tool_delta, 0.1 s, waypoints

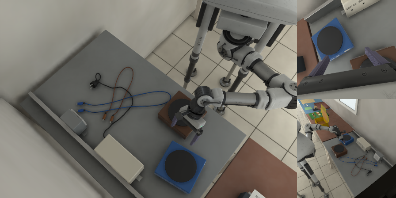R 146 1101 311, -28 87 -41, -64 15 75, 110. Base. Camera 1247, -1 92 40, 100 1 0

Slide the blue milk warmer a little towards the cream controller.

R464458513504508465500 B500500500
